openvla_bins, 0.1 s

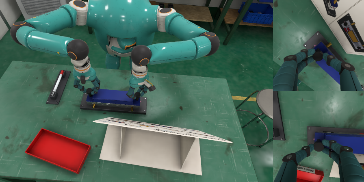R -215 -4 794, -6 59 81, 100 0 8, 19, tips 0 -19 146, 12 17 146, -12 16 146. L 4 15 796, -5 59 81, -75 51 -42, 19, tips 0 18 145, 12 -17 146, -12 -18 147. Base. Camera 757, 6 -59 -81

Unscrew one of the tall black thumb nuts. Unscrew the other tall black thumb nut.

128 128 128 130 103 94 8 128 128 128 128 128 128 128 128 128 128 128 128 130 103 94 7 128 128 128 128 128 128 128 128 128 128 128 128
